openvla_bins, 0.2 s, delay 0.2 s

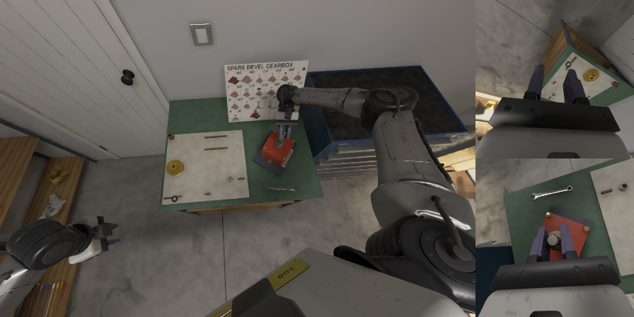R 206 -104 715, -2 95 33, -100 -2 0, 21. L -386 234 479, 0 37 93, -44 -83 34, 36. Base. Head -28 68. Camera 1630, 0 -38 -93

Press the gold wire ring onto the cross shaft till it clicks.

128 126 124 128 128 128 35 128 128 128 128 128 128 97 128 128 128 128 128
